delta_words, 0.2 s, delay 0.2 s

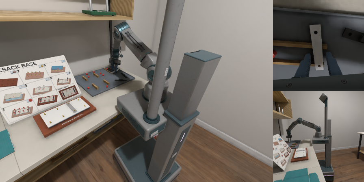R -183 563 1164, -9 99 -12, 83 0 -56, 34. Base. Camera 593, 5 56 83, 100 -8 0

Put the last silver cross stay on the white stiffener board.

R right 0 tipaway 0 close 34 B500500500
